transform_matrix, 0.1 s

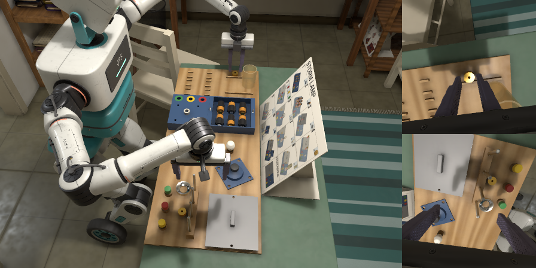R 479 -292 153, -3 18 -98, -99 -16 0, 128. L 507 344 52, 0 0 -100, 100 9 0, 34. Base. Camera 604 -866 1049, -13 63 -77, 98 19 -2
right matrix: 0.157 -0.987 -0.034 0.479 -0.970 -0.161 0.184 -0.292 -0.187 0.004 -0.982 0.153; gripper: 0.128
left matrix: -0.095 0.995 -0.002 0.507 0.995 0.095 0.005 0.344 0.005 -0.002 -1.000 0.052; gripper: 0.034
base: 0.000 0.000 0.000

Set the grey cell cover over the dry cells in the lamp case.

right matrix: 0.133 -0.991 -0.020 0.487 -0.985 -0.135 0.104 -0.296 -0.106 0.006 -0.994 0.158
left matrix: -0.095 0.995 -0.003 0.507 0.995 0.095 0.005 0.344 0.005 -0.002 -1.000 0.051
